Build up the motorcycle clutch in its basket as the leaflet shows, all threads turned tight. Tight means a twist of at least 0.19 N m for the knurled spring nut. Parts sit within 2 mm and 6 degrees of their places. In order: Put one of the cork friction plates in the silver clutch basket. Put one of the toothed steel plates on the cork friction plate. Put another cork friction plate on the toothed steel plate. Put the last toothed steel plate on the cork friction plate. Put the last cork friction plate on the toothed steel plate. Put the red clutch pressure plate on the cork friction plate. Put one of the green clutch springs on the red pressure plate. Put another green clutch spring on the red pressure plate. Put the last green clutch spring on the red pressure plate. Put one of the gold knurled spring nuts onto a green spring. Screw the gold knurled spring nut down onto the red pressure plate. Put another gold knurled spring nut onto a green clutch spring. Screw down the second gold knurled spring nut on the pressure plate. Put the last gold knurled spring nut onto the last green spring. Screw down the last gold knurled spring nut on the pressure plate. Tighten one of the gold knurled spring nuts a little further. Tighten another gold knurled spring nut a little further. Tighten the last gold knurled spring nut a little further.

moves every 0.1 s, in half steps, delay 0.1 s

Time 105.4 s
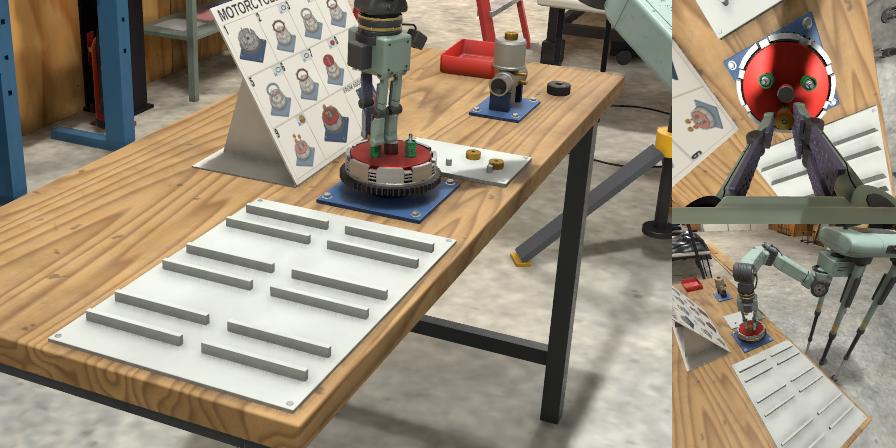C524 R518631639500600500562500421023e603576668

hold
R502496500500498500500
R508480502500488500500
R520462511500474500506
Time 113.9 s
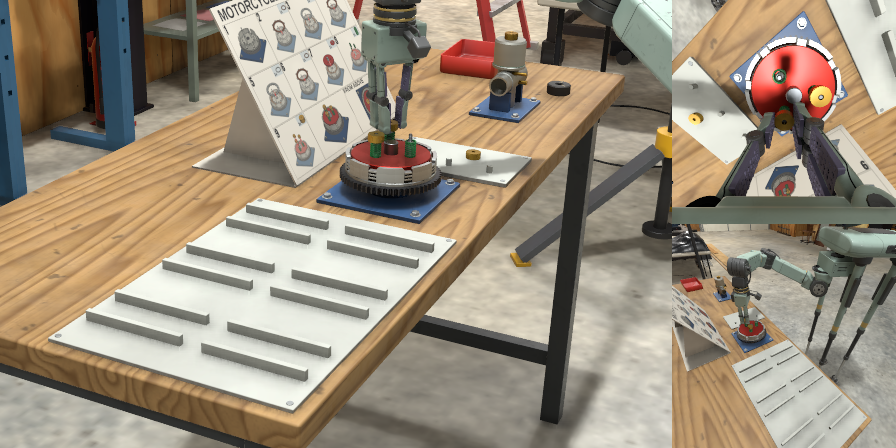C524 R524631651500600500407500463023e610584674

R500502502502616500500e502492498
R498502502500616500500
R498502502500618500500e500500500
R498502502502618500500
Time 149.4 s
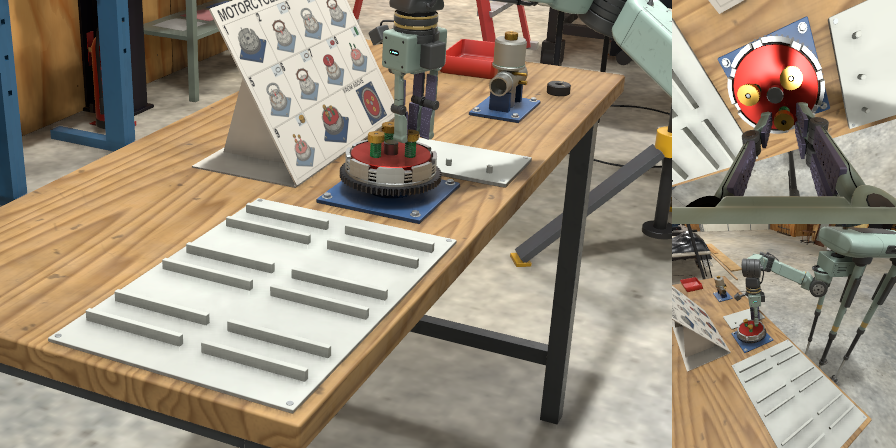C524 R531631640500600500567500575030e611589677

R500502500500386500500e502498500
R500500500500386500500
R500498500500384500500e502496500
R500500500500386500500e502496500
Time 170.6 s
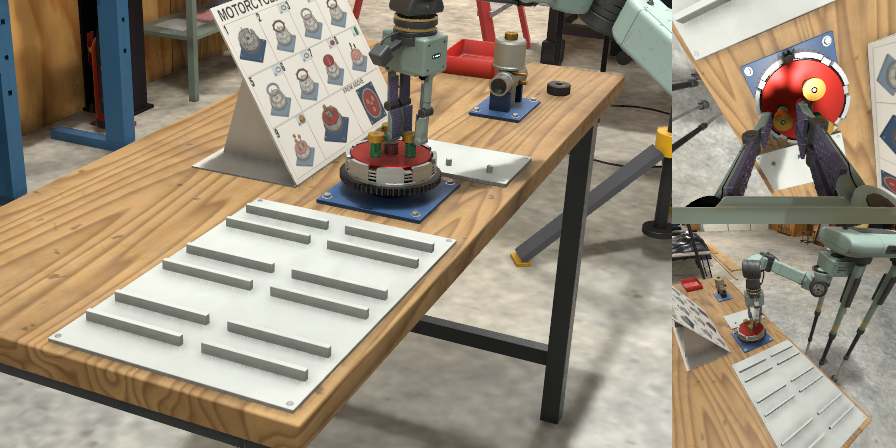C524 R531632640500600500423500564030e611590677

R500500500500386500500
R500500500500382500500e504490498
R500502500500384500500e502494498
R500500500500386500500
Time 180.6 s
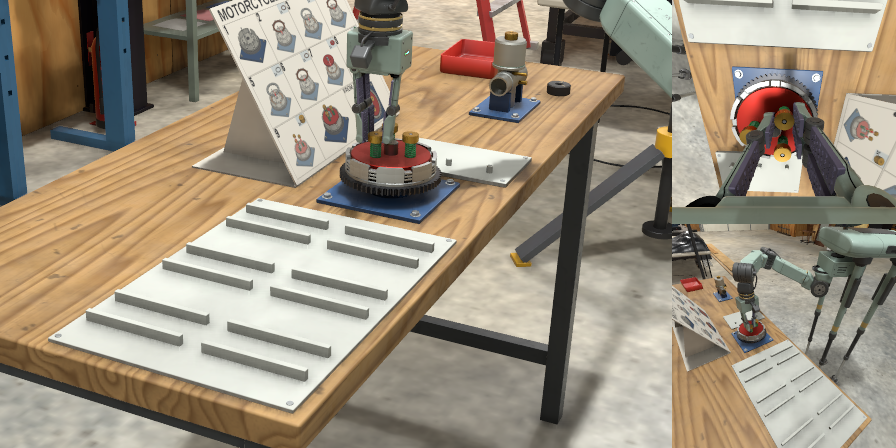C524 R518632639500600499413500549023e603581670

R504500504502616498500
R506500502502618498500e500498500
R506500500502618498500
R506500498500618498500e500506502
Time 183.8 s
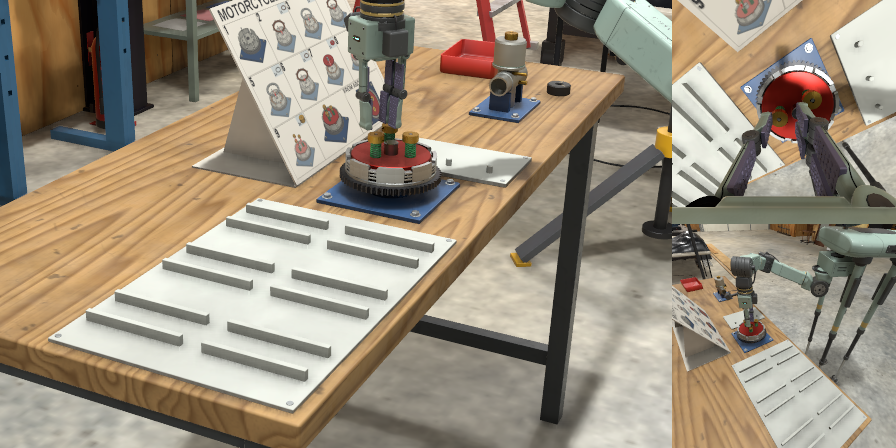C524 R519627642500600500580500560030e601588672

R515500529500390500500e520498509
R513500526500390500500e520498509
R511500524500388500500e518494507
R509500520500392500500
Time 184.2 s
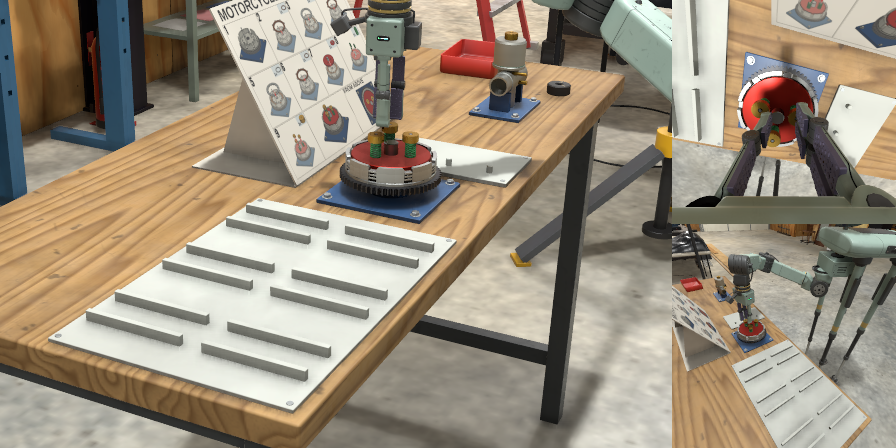C524 R522627647500600500512500599030e605588674

R507502514500392500500e510504504
R506508510500390500500e510498502
R504514506500388500500e506506504
R502516502500390500500e502508504
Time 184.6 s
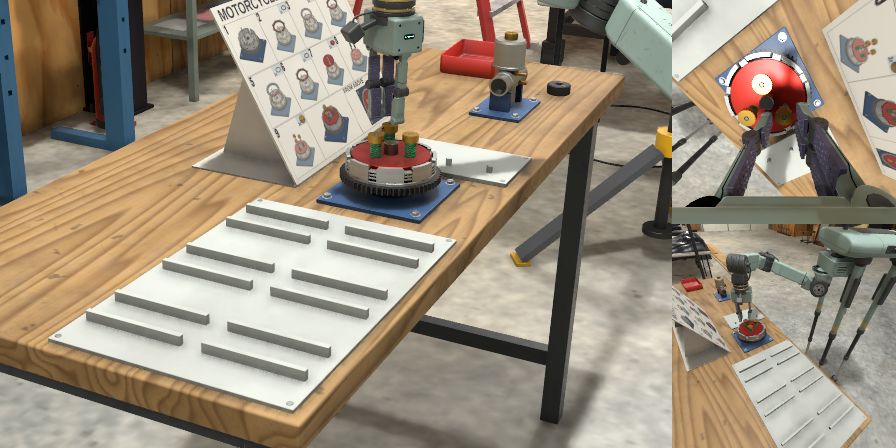C524 R523627651500600500439500579030e607588675

R500518500500388500500e502502502
R500516500500388500500e500506502
R500510500500388500500e498516504
R500506500500388500500e500500500
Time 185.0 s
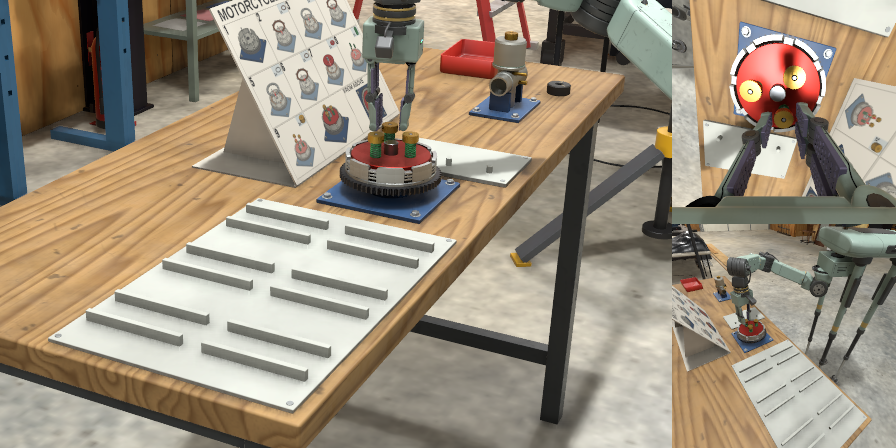C524 R524631651500600500401500513030e608589676

R500502500500388500500
R500498500500388500500
R500500498500388500500e498494498
R500500500500388500500e500484496
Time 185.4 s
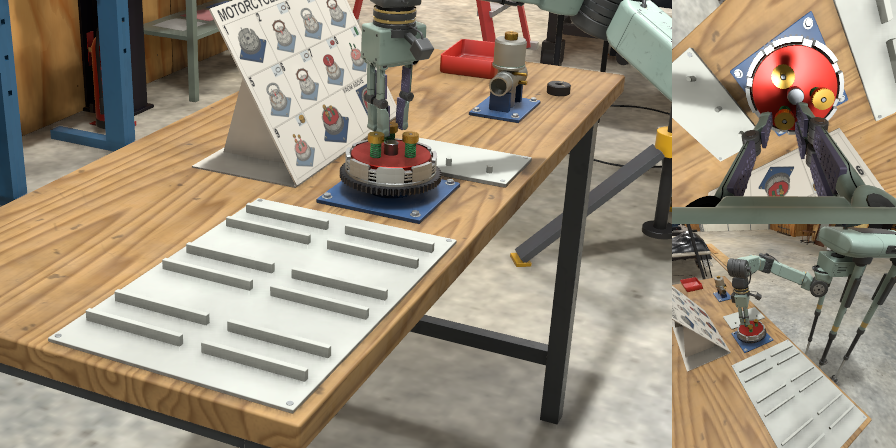C524 R524631651500600500421500439030e608591676

R500500500500390500500
R500500500500388500500
R500502500500412500470
R500500500500456500500
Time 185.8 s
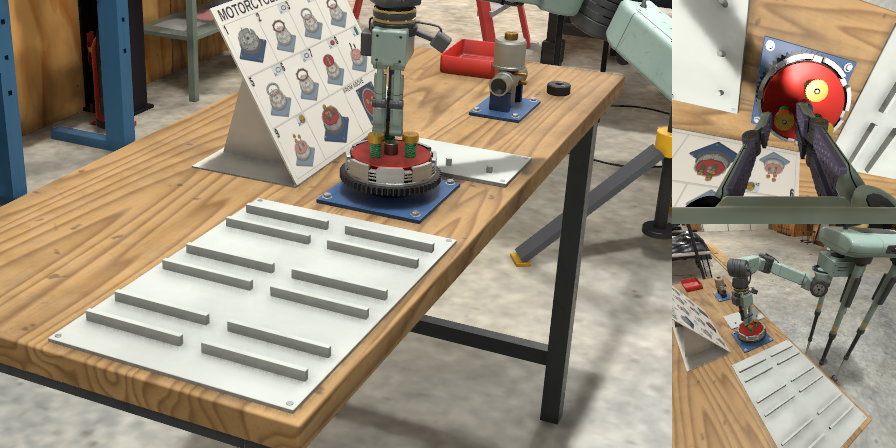C524 R523631651500600500488500401030e608591676

hold
hold
hold
hold
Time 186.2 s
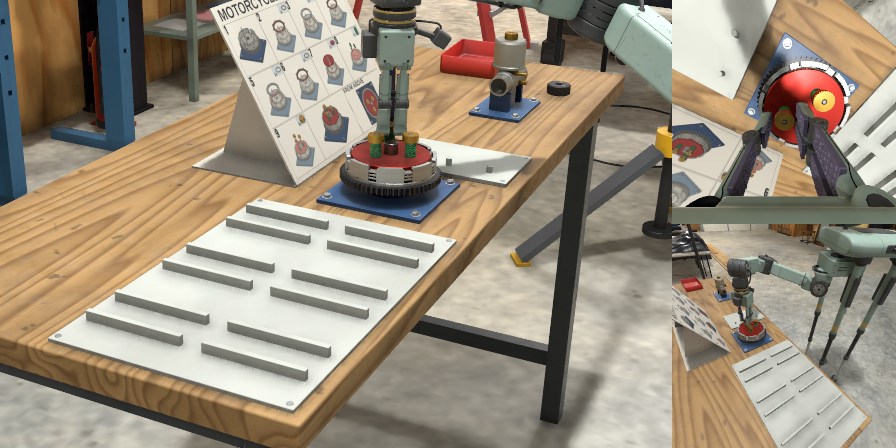C524 R523631651500600500508500400029e607593677

hold
hold
hold
hold
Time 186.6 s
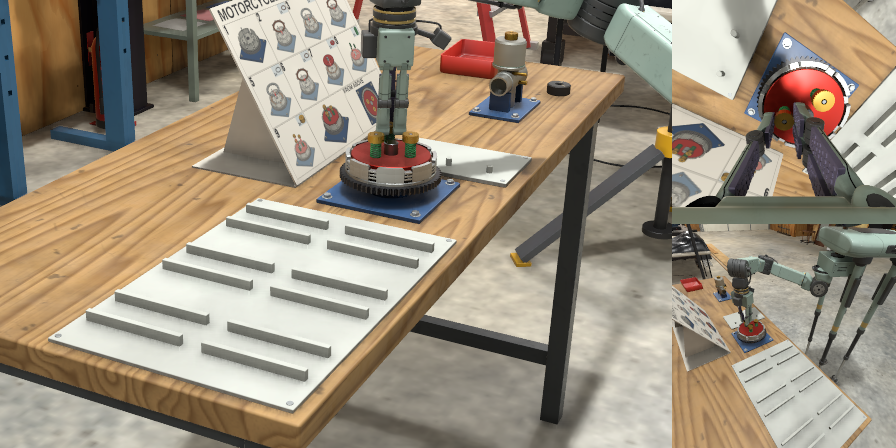C524 R523631651500600500508500400023e607593677

R498500500500524500500
R496500502500568500500
R496500504500602500500
R494500506500614500500
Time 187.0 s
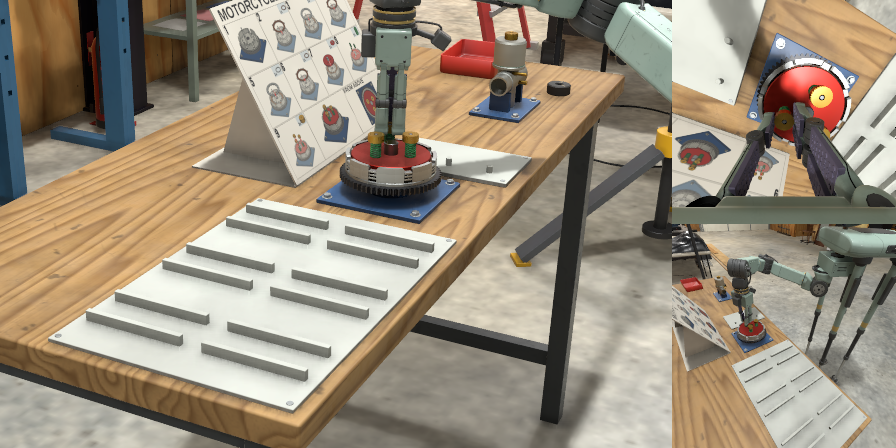C524 R523632651500600500488500401023e607592676

R494500508500616500500
R496500508502616502500
R498500508504618502500
R498500508504618502500
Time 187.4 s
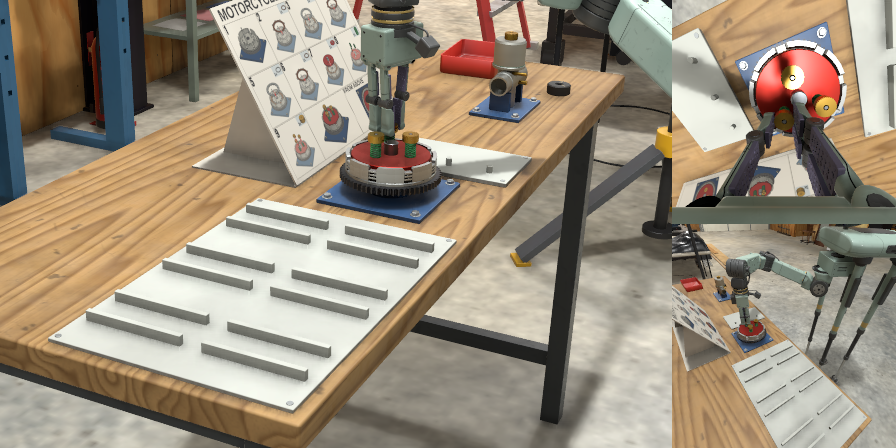C524 R523632651501600499420500439023e608587675

R500500508502618500500
R502500508502616500500
R502500508504616500500e506486496
R504500506504618500500e506488496
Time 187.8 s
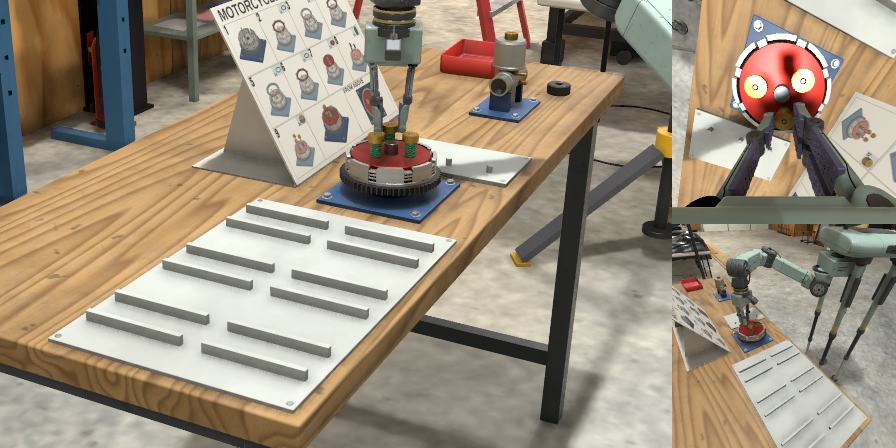C524 R524632651500600499401500516023e610582674

R504500504502616500500e502502502
R506500504502614500500e502500502
R506500502502616498500e502500500
R506500502502614498500e500502500
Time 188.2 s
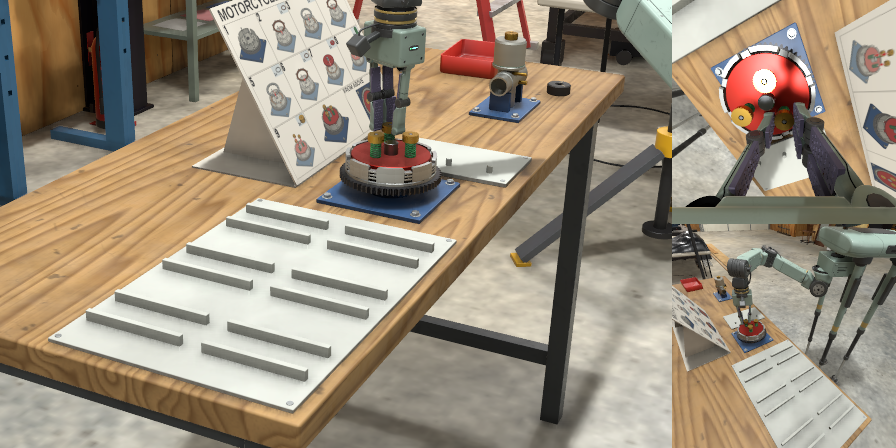C524 R524632651499600499445500583023e611581674

R506500500502618498500
R506500498500616498500e500498500
R504500498500618498500e498500500
R502500498500616498500e496502500
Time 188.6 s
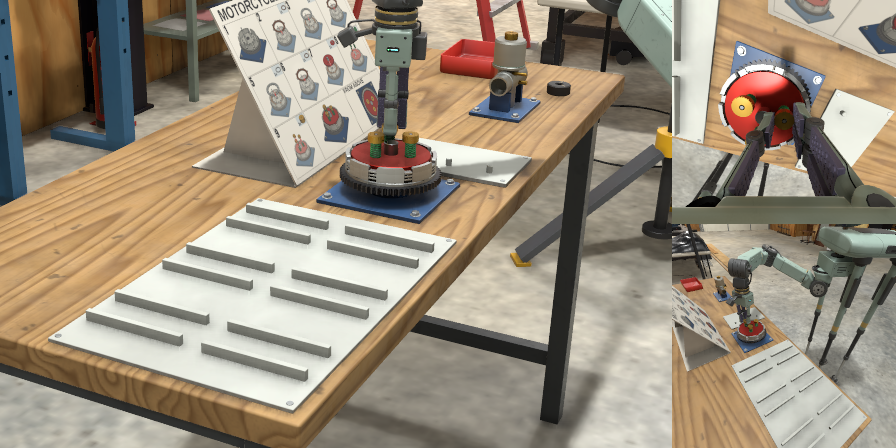C524 R524632651499600500522500598023e611581674

R502500496500616498500e496502500
R502500494500616498500
R502500494500618498500e496500498
R500500494498616498500e496502498
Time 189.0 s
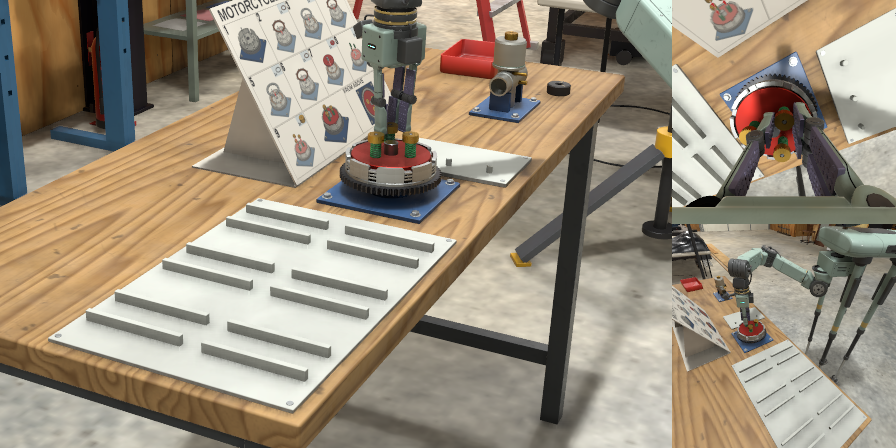C524 R523632651499600501586500552023e611581674

R500500492498618500500e494504500
R496500496498616500500e494504500
R496500496498618500500
R498500498500616500500e502482492
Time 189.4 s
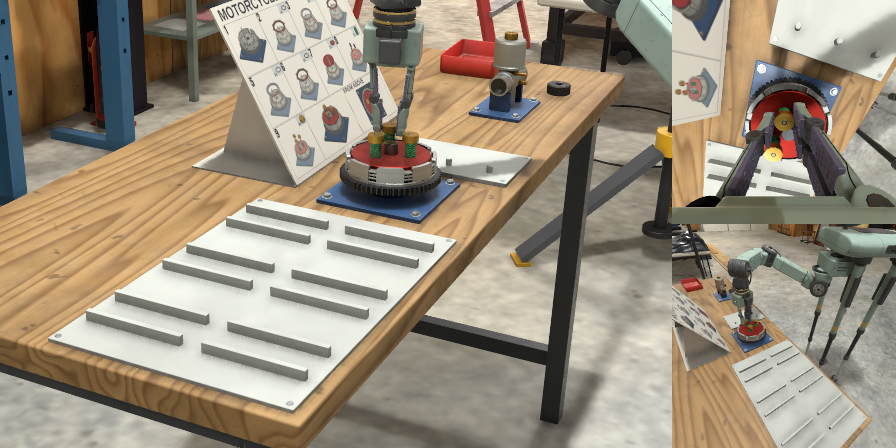C524 R523632651500600501596500473024e610581674

R498500500500592502500
R498500498498550502500
hold
R498500498500504500500
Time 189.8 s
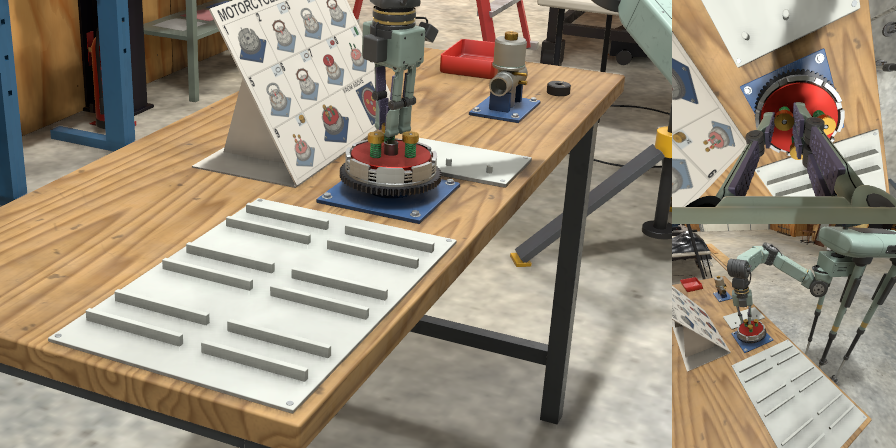C524 R523632651500600500564500423023e611578672

hold
hold
R498500498500500500510
R498500498500500500507
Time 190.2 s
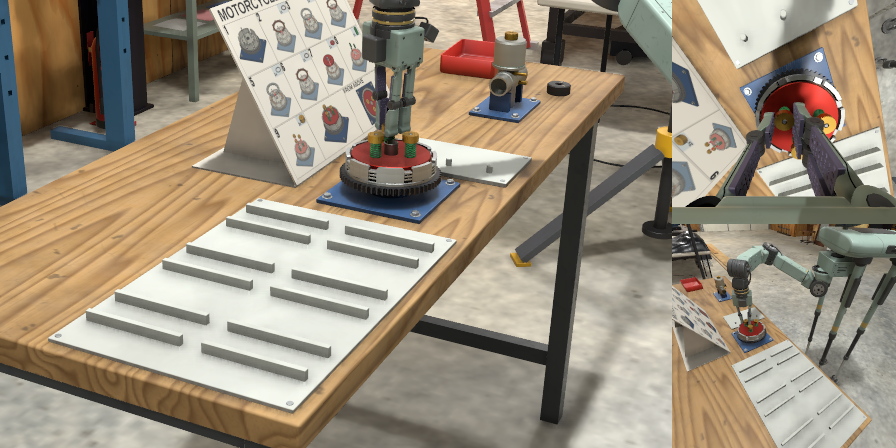C524 R523632651501600500563500422023e611578672

hold
hold
R500496502500476502500
R500490502500432500500
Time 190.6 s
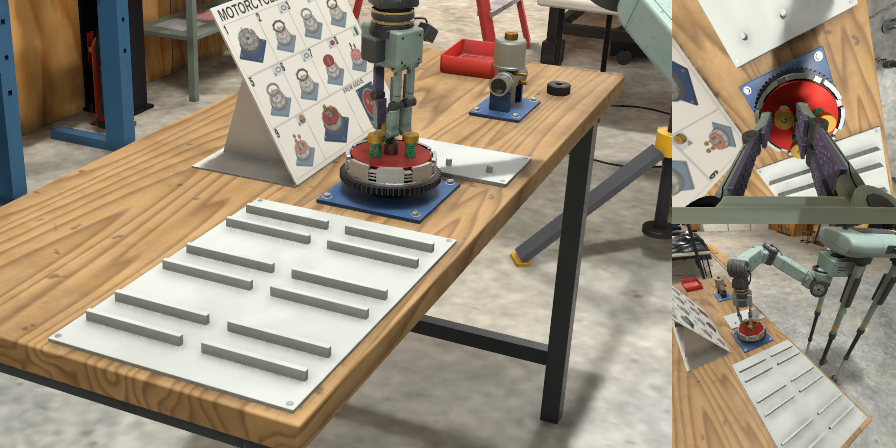C524 R523632651501600500563500422030e610578672

R502484500500398500500
R502478494498386500500
R508480486500382500500
R517488475500384500500
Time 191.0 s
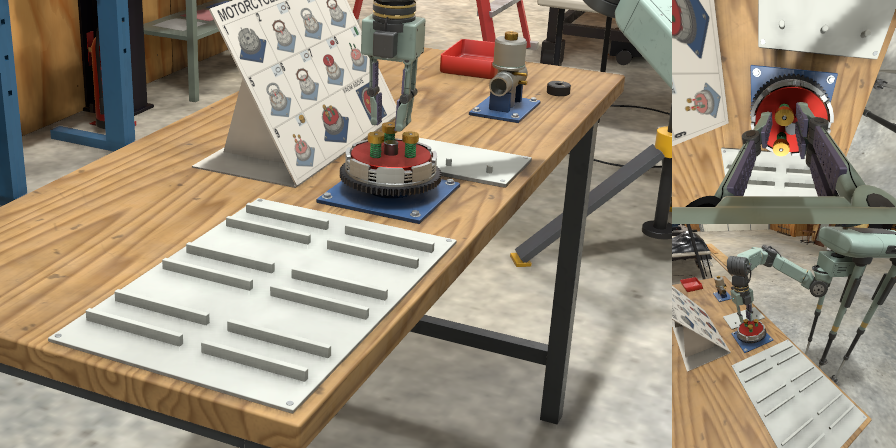C524 R523629650500600500596500474030e610581673

R525496465500384500500e502528512
R529498461500386498500e502530512
R527502463500384498500e498530510
R519508473500382500500e504512506
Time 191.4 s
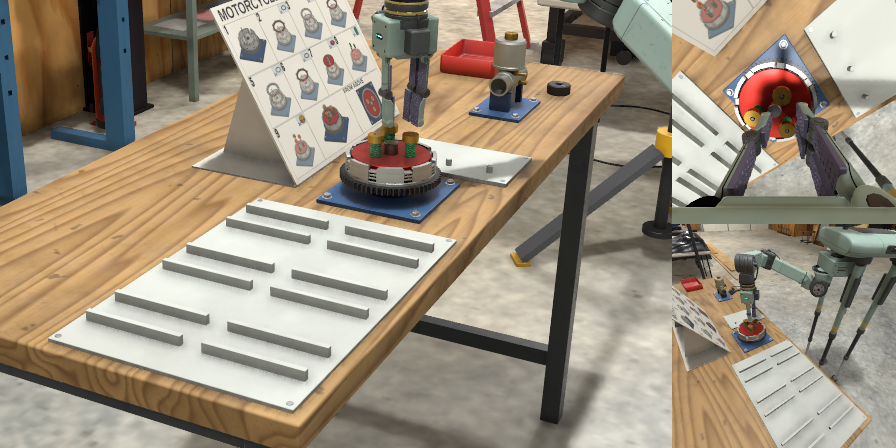C524 R528627644500600500585500553030e610586676

R511514484500382500500e504508504
R504518494500384498500e502506502
R500520498498384498500e500506502
R500516500498386500500e498514504
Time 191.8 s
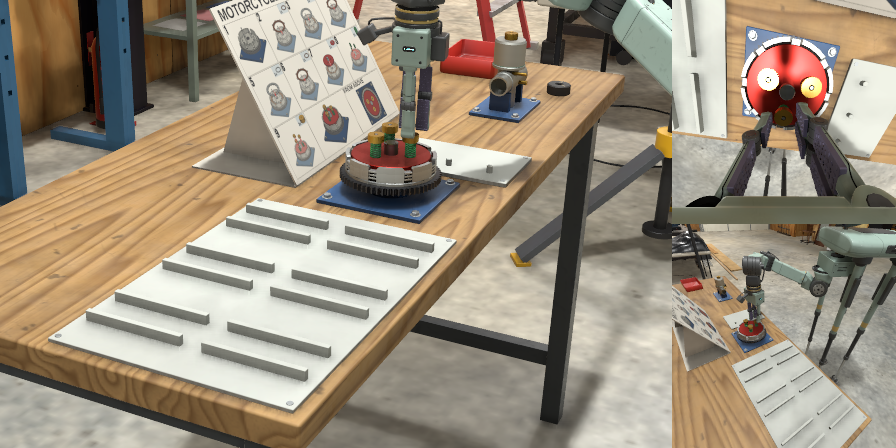C524 R531629640500600501518499598030e611589677

R500510500500408500470
R500504500500452500500
hold
R500500502
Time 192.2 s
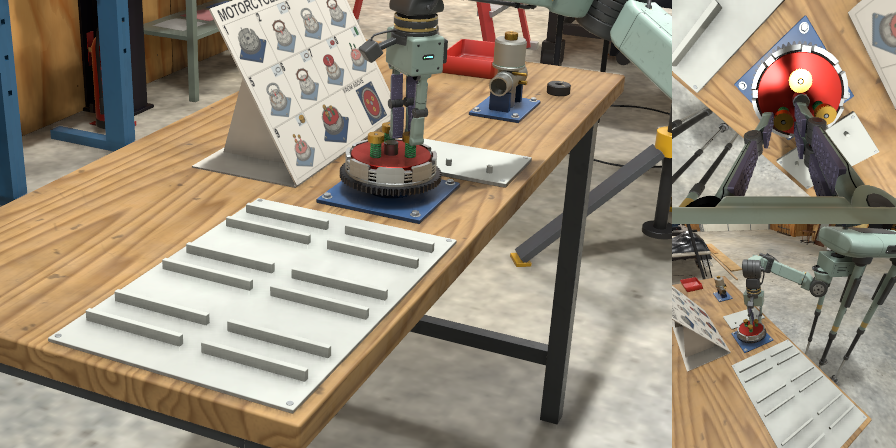C524 R531632640500600500457500591024e610591677

hold
hold
R500500502500526500500
R504500502500568500500
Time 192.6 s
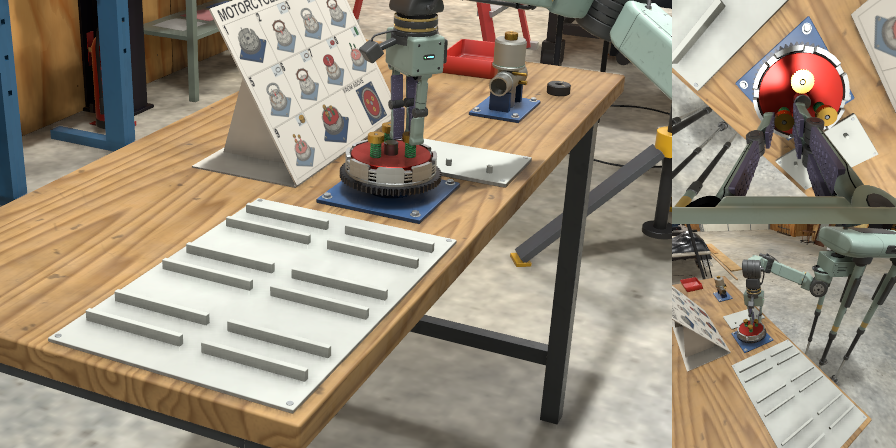C524 R531632640500600500457500590023e610592677

R504500502502602500500
R506500500502614500500
R506500498500618500500
R506500496500618498500
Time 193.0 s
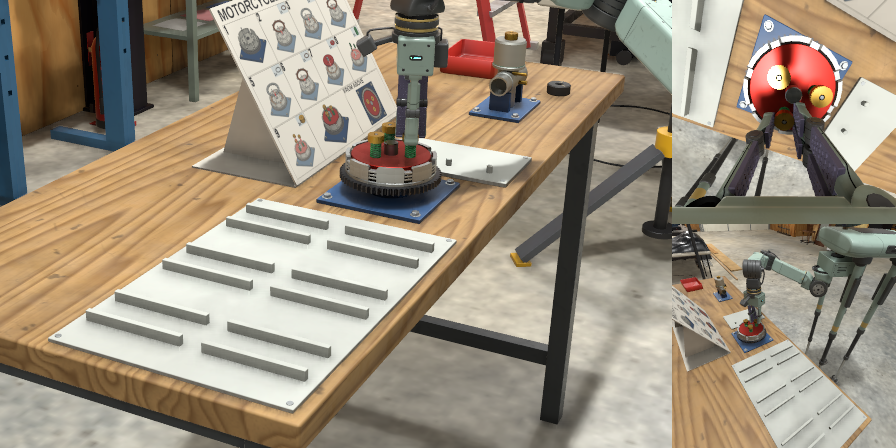C524 R531632640500600500514500599023e612586676

R504500496500620498500e504466488
R502500494500620498500e498492496
R502500494498620498500e496498498
R500500494498618498500e494506500
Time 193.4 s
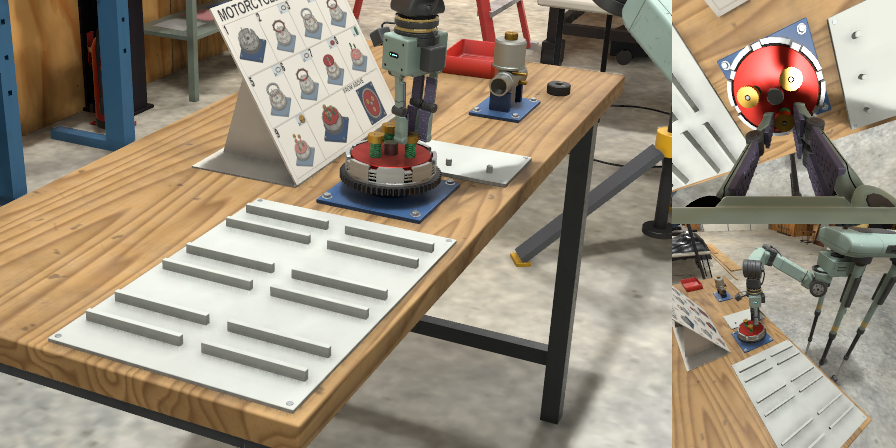C524 R531632640499600501582500558024e614581675

R498500494498618498500e496496498
R498500494500618500500e494504500
R498500496500618500500e498498498
R498500496498616502500
